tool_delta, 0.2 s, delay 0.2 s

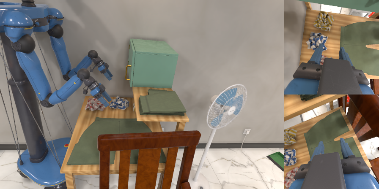R -155 596 967, 66 74 -6, -9 0 -100, 55. L -203 596 1362, 62 79 1, 2 0 -100, 55. Base. Camera 932, 5 47 88, 99 -10 0

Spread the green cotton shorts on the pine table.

R476500528 L477500530
